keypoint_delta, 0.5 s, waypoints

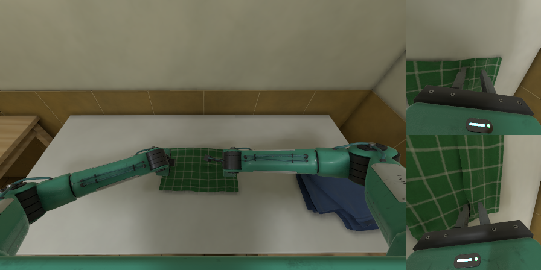R 108 720 444, 0 88 47, 0 -47 88, 23. L -161 720 449, 2 88 48, 4 -48 88, 35. Base. Head 0 49. Camera 1545, 0 75 66, 100 0 0

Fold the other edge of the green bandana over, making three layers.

R500488502501511470501505499 L500488501500508492500505481 B499500500
